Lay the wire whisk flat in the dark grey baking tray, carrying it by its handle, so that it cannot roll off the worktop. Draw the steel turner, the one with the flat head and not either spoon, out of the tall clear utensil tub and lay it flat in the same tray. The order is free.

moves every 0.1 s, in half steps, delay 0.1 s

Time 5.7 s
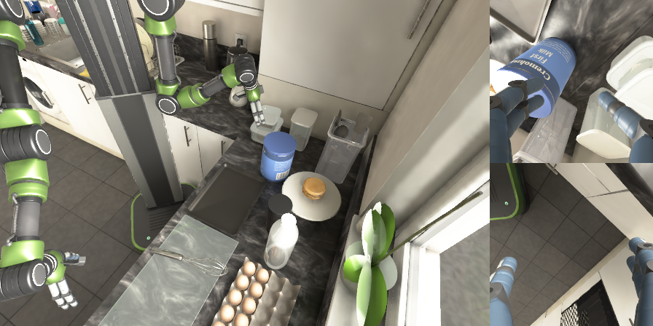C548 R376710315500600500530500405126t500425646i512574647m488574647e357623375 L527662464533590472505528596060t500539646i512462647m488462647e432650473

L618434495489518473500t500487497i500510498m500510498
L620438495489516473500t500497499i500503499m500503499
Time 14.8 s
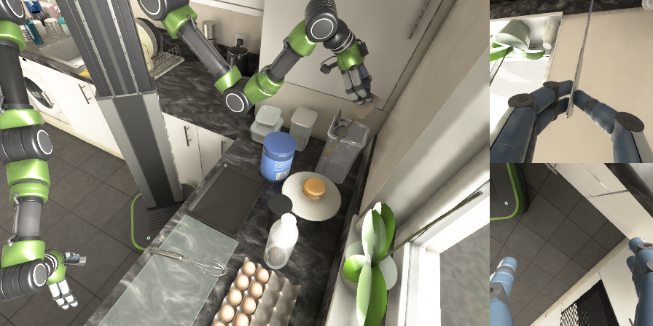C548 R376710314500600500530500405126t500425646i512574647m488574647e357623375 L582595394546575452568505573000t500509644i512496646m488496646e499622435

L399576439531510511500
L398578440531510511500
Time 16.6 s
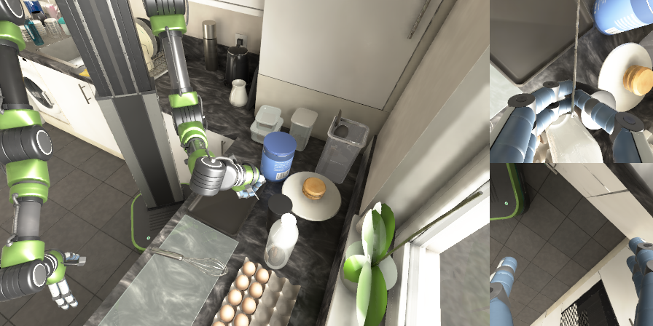C548 R376710314500600500530500405126t500425646i512574647m488574647e357623375 L512664369525591534589464529000t500509644i512496646m488497645e456638426

L434622500541518504500
L442620504537516502500
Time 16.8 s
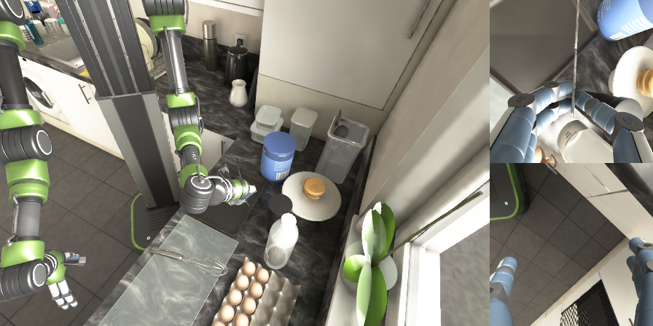C548 R376710314500600500530500405126t500425646i512574647m488574647e357624375 L504676369526584547591462517000t500509644i512495646m488497645e453637424

L455604507528514504500
L468582507520510503500
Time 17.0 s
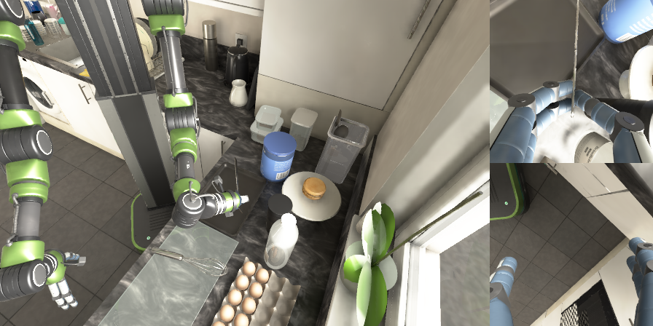C548 R376710314500600500530500405126t500425646i512574647m488574647e357624375 L500686369528579554592461509000t500509644i512495646m488497645e451635421

L481550505511506501500
hold
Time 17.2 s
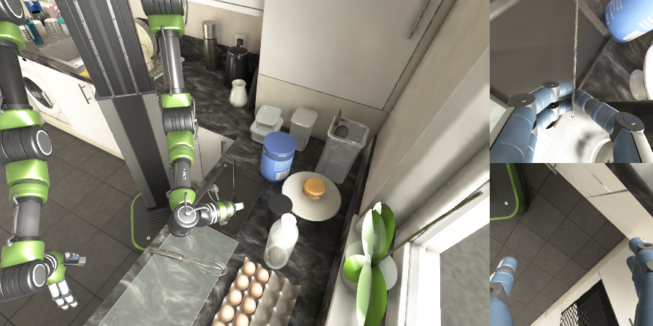C548 R376710314500600500530500405126t500425646i512574647m488574647e357624375 L497693370529576558592461504000t500509644i512495646m488497645e451634419

hold
hold
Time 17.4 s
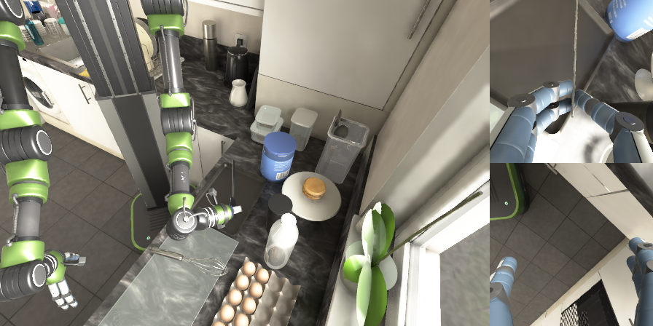C548 R376710314500600500530500405126t500425646i512574647m488574647e357624375 L497695370530575559592461503000t500509644i512495646m488497645e451634419

hold
hold
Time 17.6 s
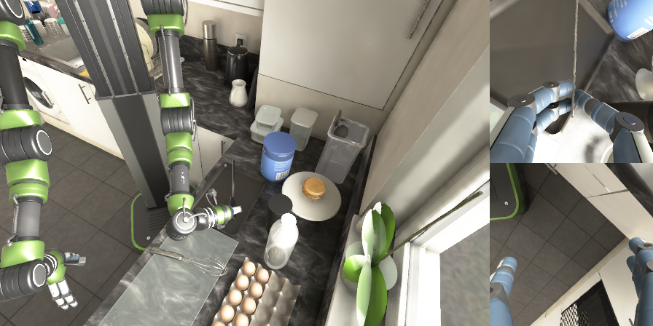C548 R376710314500600500530500405126t500425646i512574647m488574647e357624375 L497695370530576558592461503000t500509644i512495646m488497645e450634419

hold
R500498503 L501498504
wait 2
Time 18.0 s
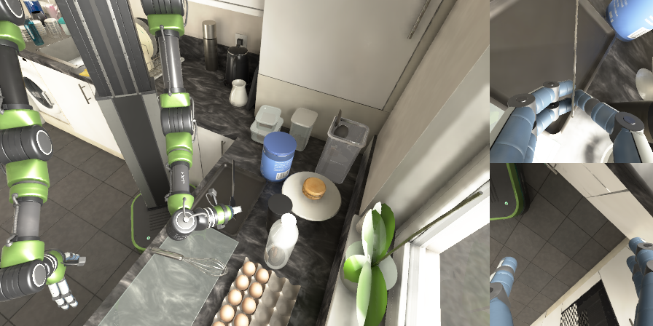C548 R376710314500600500530500405126t500425646i512574647m488574647e357623375 L497695370530576558592462503000t500509644i512495646m488497645e451634419

hold
L501502502501498504500
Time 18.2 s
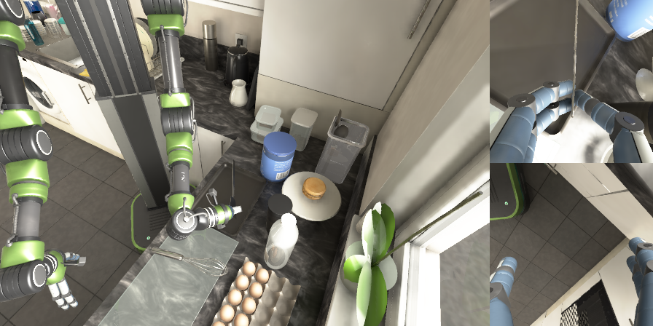C548 R376710314500600500530500405126t500425646i512574647m488574647e357623375 L497695370530576558592462503000t500509644i512495646m488497645e451634419

L501508502501498512500
L503518500503496520500
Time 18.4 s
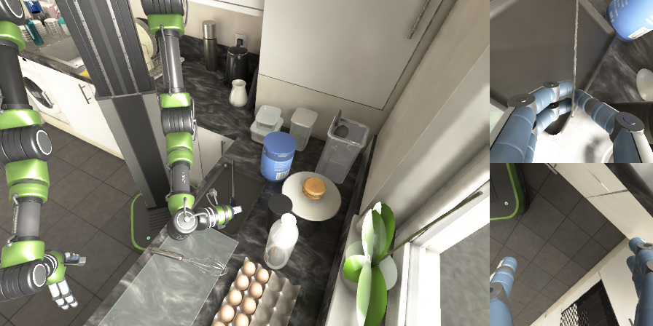C548 R376710314500600500530500405126t500425646i512574647m488574647e357623375 L497695370528576559593463503000t500509644i512495646m488497645e451634419

L503524500504494528500
L503528500504492532500i500522487m500517491
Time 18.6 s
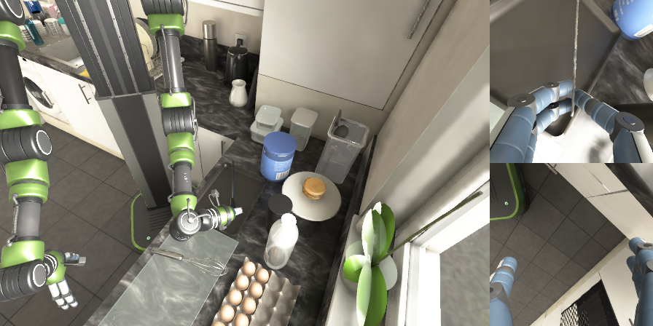C548 R376710314500600500530500405126t500425646i512574647m488574647e357623375 L497698369521577560595470505000t500509644i512495646m488497645e453632416

L503530500504492532500
L501532502504494525500
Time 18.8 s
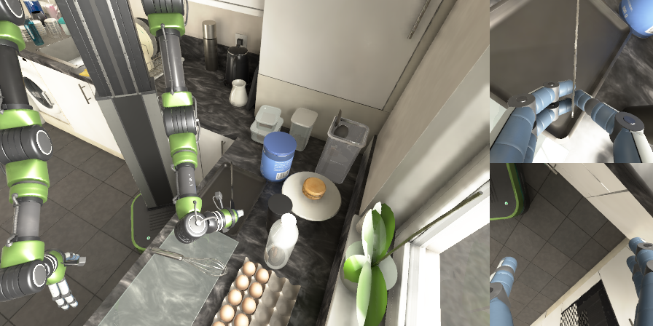C548 R376710314500600500530500405126t500425646i512574647m488574647e357623375 L497701369512578561598479507000t500509644i512496646m488497645e455629413

L500534500502496516500
L498534501
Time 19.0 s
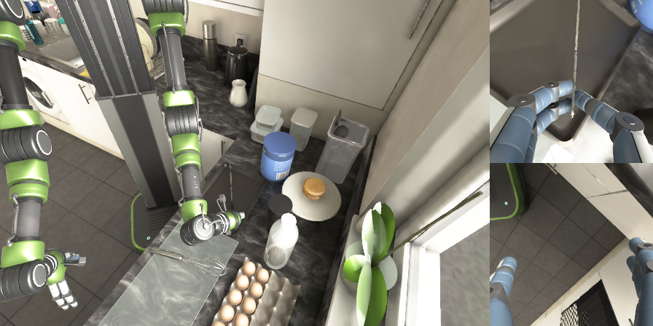C548 R376710314500600500530500405126t500425646i512574647m488574647e357623375 L497703369508578562598484507000t500509644i512496646m488497645e456627411

L500528503
L498516504
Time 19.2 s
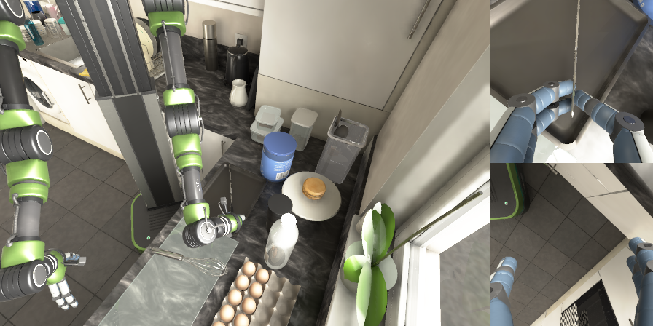C548 R376710314500600500530500405126t500425646i512574647m488574647e357623375 L497707369506578562599486508000t500509644i512496646m488497645e458621405

hold
hold
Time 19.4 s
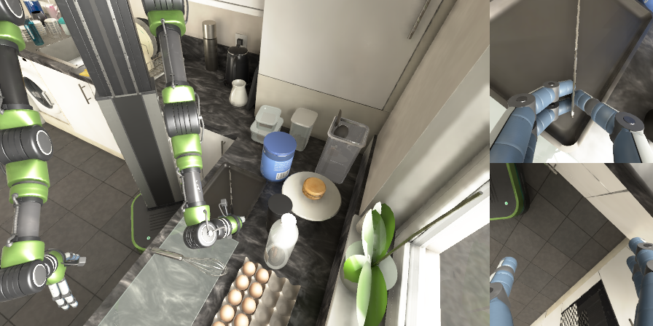C548 R376710314500600500530500405126t500425646i512574647m488574647e357623375 L497708369506578562599486508000t500509644i512496646m488497645e459618402

hold
hold
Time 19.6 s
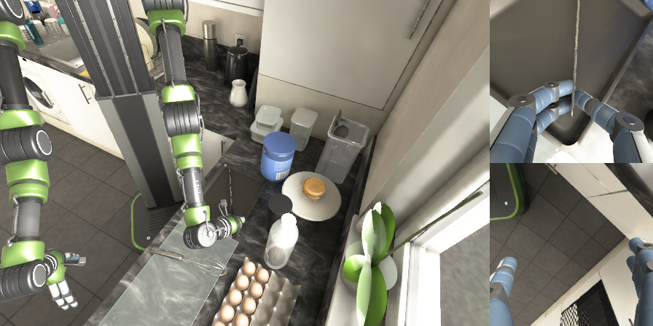C548 R376710314500600500530500405126t500425646i512574647m488574647e357623375 L497708368506578562599486508000t500509644i512496646m488497645e459617402

hold
hold
Rt500508500i500492500m500492500 L491492507498500501500t500489495i500512494m500509496
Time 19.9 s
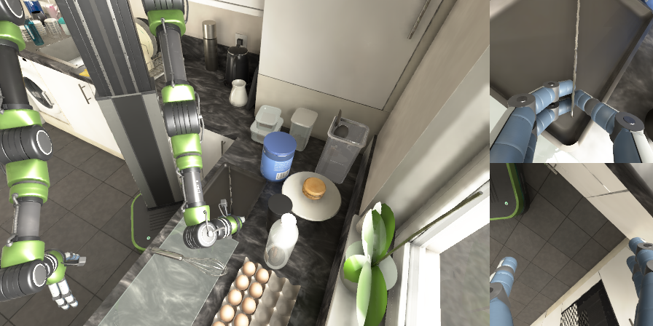C548 R376710314500600500530500405126t500425646i512574647m488574647e357623375 L497708368506578562599486508000t500509644i512496646m488497645e459617402

Rt500512500i500488500m500488500 L483490508t500501500i500501500m500501500
Rt500511500i500489500m500489500 L478488507t500502500i500498500m500499500
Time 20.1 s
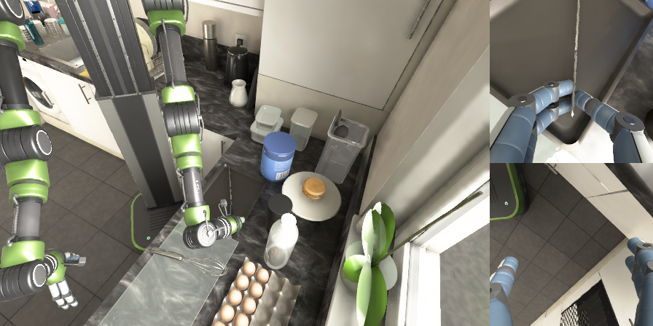C548 R376710314500600500530500405123t500429646i512569647m488569647e357623375 L497708368506579562599487508000t500510644i512495646m488497645e459619403

Rt500510499i500490499m500490499 L476486506501500502500t500502500i500497500m500497500
Rt500511500i500489500m500489500 L475486504t500502500i500496500m500496500
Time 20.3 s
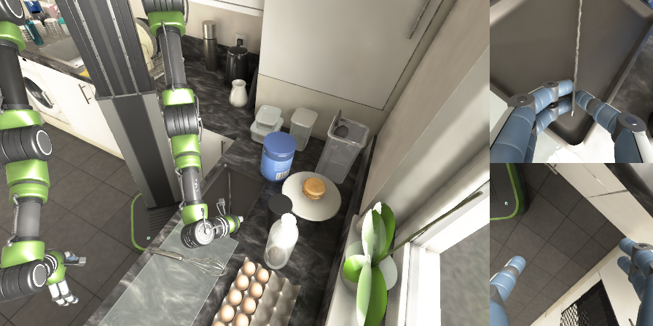C548 R376710314500600500530500405106t500438646i512561647m488561647e357623375 L494707369505579562599487508001t500512645i512494647m488495646e457624407

Rt500511500i500489500m500489500 L477486503t500508500i500489500m500488500
Rt500512500i500488500m500488500 L477488503t500517501i500482500m500480501
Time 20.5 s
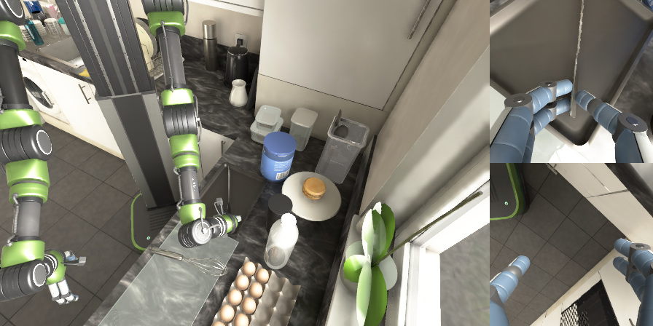C548 R376710314500600500530500405095t500443646i512555647m488555647e357623375 L493706369505578562599487508003t500513645i512492647m488493646e456624408

Rt500511500i500489500m500489500 L477486503t500524501i500478500m500474501
Rt500511500i500489500m500489500 L471478502t500527500i500475500m500471500
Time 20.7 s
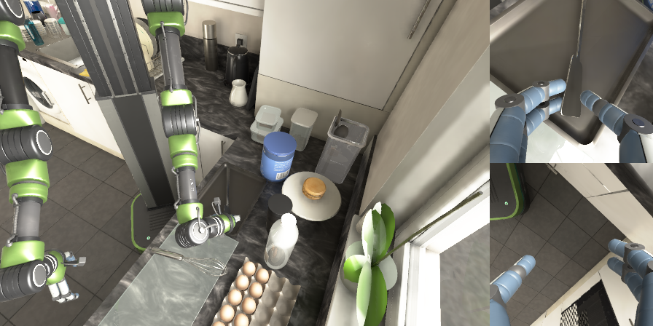C548 R376710314500600500530500405082t500450646i512549647m488549647e357623375 L491706368505578562599487508024t500523645i512482647m488482646e455625409

Rt500502500i500498500m500498500 L470468503t500518500i500479500m500478500
Rt500511499i500491499m500491499 L475446514494496502500t500509500m500487500
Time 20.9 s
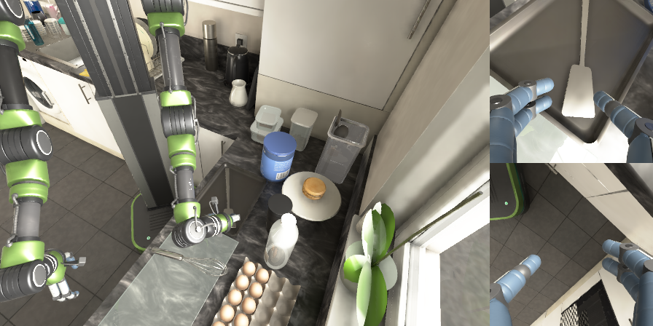C548 R376710314500600500530500405070t500456646i512543647m488543647e357623375 L489704368505578562599487508055t500539646i512468647m488465647e454627410

Rt500501500i500499500m500499500 L487426525488492504500m500495500
Rt500512498i500491499m500491499 L507424555481486507500
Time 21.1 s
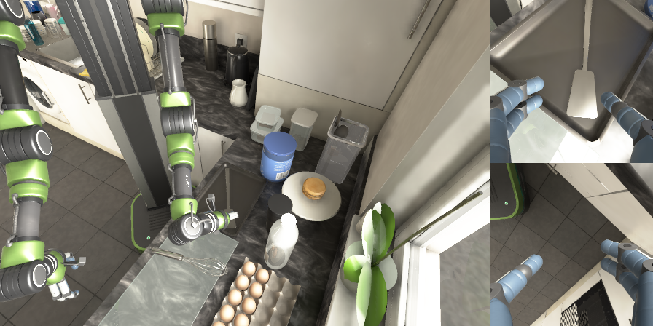C548 R376710314500600500530500405061t500461645i512539646m488539646e357623375 L487698369503580560599488510069t500544646i512458647m488457647e452633417

Rt500501500i500499500m500499500 L527436588472482509500
Rt500500501 L541454615467478510500
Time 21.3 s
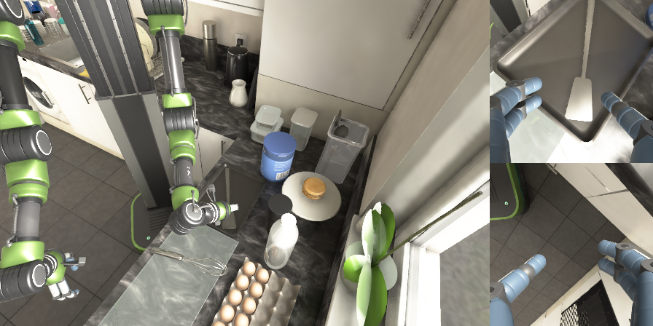C548 R376710314500600500530500405055t500464645i512537646m488537646e357623375 L488692375499584554598492515070t500544646i512458647m488457647e452639427

Rt500496501 L546466634466476511500
Rt500498500 L542474642466474511500
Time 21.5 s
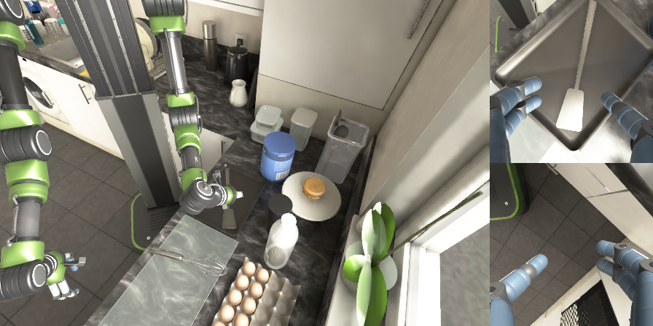C548 R376710314500600500530500405059t500461646i512537646m488537646e357623375 L492689385493589544597497523070t500544646i512458647m488457647e452644439

L537478646466472511500
L531480645466472509500
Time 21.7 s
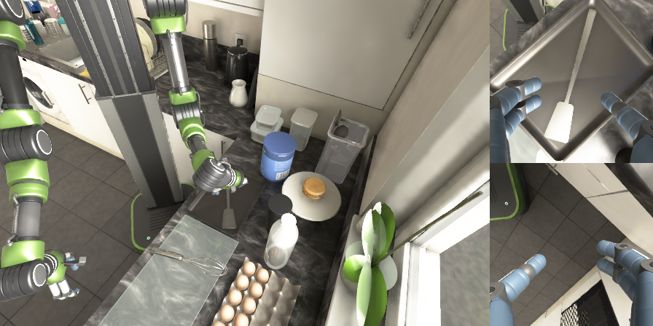C548 R376710315500600500530500405060t500461646i512538646m488538646e357623375 L494688394488592536596501528070t500544646i512458647m488457647e452646445

L526480644467470510500
L520478647469470509500
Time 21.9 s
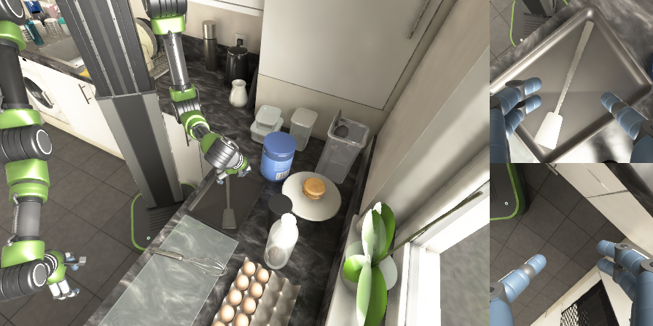C548 R376710314500600500530500405060t500461645i512538646m488538646e357623375 L497686408481596523592509538070t500544646i512458647m488457647e448650462

L517478646469470509500
L514478646469470506500
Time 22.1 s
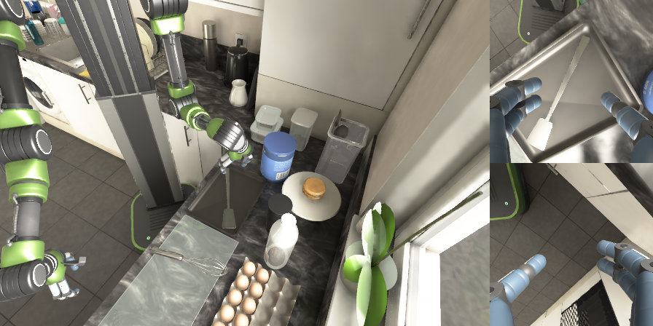C548 R376710314500600500530500405060t500461645i512538646m488538646e357623375 L498685417478596515589514543070t500544646i512458647m488457647e446650466

L509478642471470505500
L505480628474472502500
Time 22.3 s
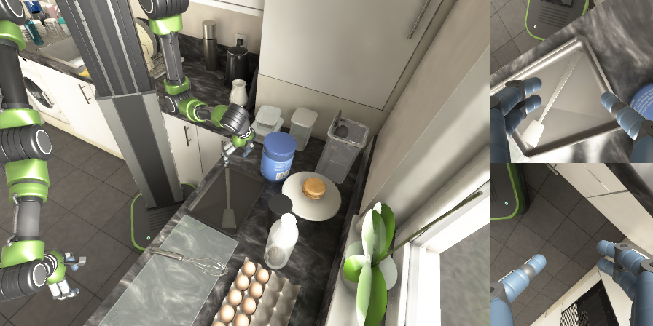C548 R376710315500600500530500405060t500461645i512538646m488538646e357623375 L500683429475597503585520549070t500544646i512458647m488457647e440651474

L501482603478476502500
L499488571486484501500
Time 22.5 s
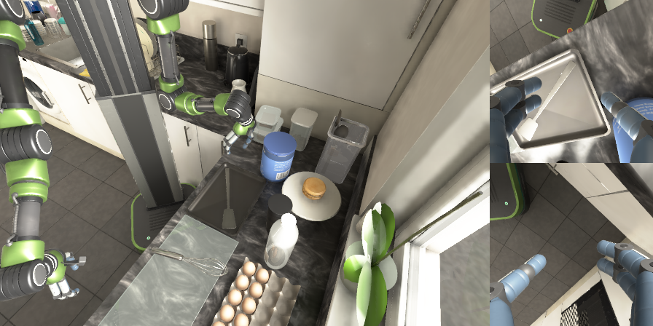C548 R376710315500600500530500405060t500461645i512538646m488538646e357623375 L500681441474596491579526555070t500544646i512458647m488457647e430650479

hold
hold
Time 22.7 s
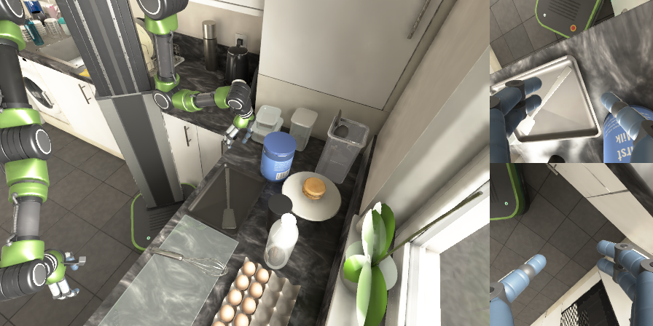C548 R376710315500600500530500405060t500461645i512538646m488538646e357623375 L500680445474596487577528557070t500544646i512458647m488457647e427649479

hold
hold
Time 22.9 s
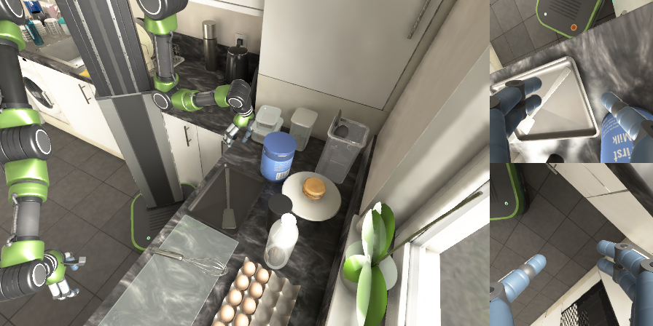C548 R376710314500600500530500405060t500461645i512538646m488538646e357623375 L500680445474596487577528557070t500544646i512458647m488457647e427649479

hold
hold
R502498503
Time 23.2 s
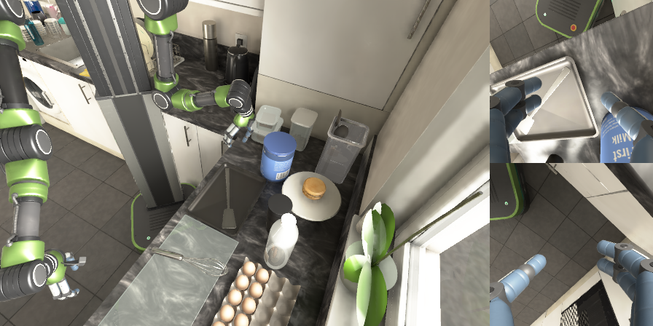C548 R376710314500600500530500405060t500461645i512538646m488538646e357623375 L500680445474596488577528557070t500544646i512458647m488457647e427649479

R519498505497504500500
R543496507495510496500
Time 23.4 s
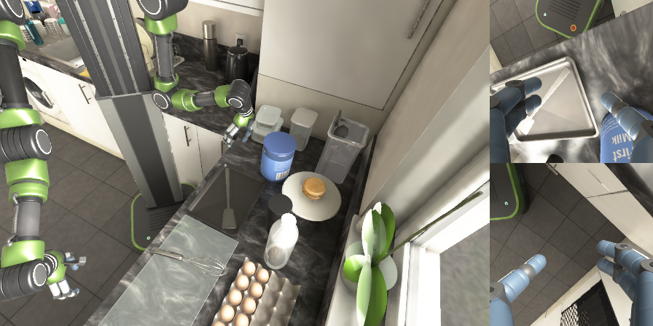C548 R376710315500600500530500405060t500461645i512538646m488538646e357623375 L500680446474596488577528557070t500544646i512458647m488457647e427649479

R575492512492516496500
R600486518489522496500
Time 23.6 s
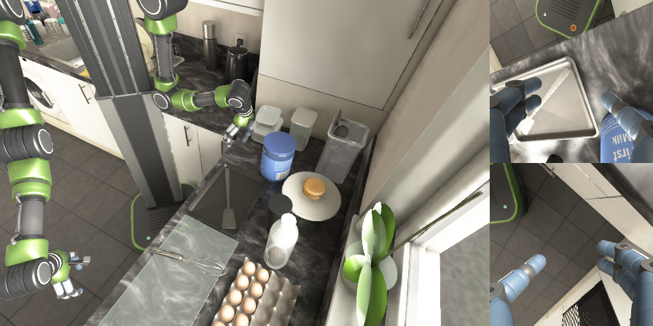C548 R380710315501600499527498404060t500461645i512538646m488538646e358623375 L500680445474596488577528557070t500544646i512458647m488457647e427649479

R618480525488526494500
R626476532488528494500
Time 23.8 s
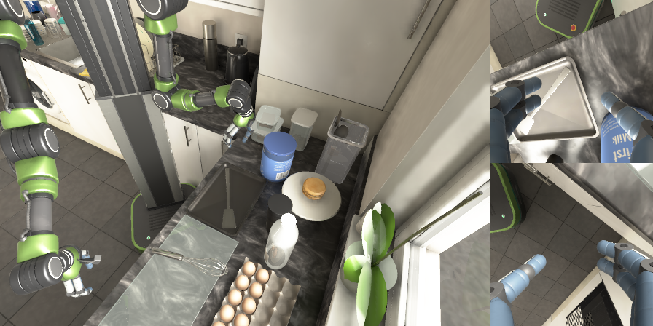C548 R389709316501600495521495402060t500461645i512538646m488538646e360624377 L500680445474596488577528557070t500544646i512458647m488457647e427649479

R628472538488528491500 L500498503
R626468542488528491500
